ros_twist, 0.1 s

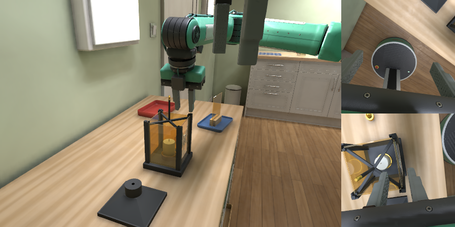R 598 -239 215, -11 -23 -97, -90 43 0, 31. L 576 51 403, 0 0 -100, 0 -100 0, 110. Camera 686 373 434, -7 -93 -37, -100 7 1

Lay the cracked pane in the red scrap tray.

right_twist: {linear: {x: 0.000, y: 0.000, z: 0.000}, angular: {x: 0.00, y: 0.00, z: 0.00}}
right_gripper: {position: 0.016}
left_twist: {linear: {x: 0.000, y: 0.000, z: 0.000}, angular: {x: 0.00, y: 0.00, z: 0.00}}
left_gripper: {position: 0.110}
